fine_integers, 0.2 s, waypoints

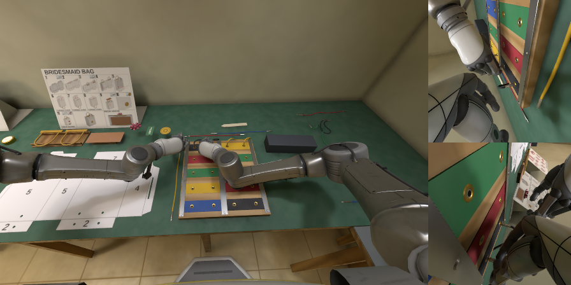R 636 -12 45, 85 -24 -48, 27 96 0, 0, tips 19 46 123, 19 60 124, 7 48 68, -11 46 60. L 630 147 82, 87 11 -49, -12 99 0, 20, tips 16 -25 122, 17 -76 124, 6 -47 80, -11 -44 71. Base. Head -2 49. Camera 133 -2 628, 66 -3 -75, -4 -100 0
63567,-1185,4489,2768,20524,-1695,0,1873,4552,12324,1906,5981,12394,736,4823,6781,-1078,4643,6049,62987,14669,8224,-1262,20753,754,2029,1551,-2526,12230,1714,-7644,12379,644,-4706,8001,-1113,-4357,7077,0,0,0,-404,8484

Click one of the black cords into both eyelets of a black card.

63542,-1227,3699,2772,20557,-1701,33,2373,7658,10328,2610,3085,10302,732,4824,6768,-1073,4646,6038,63009,14689,8187,-1256,20756,762,2036,1599,-2541,12240,1714,-7643,12374,656,-4751,7970,-1112,-4347,7009,-1,3,2,-405,8480
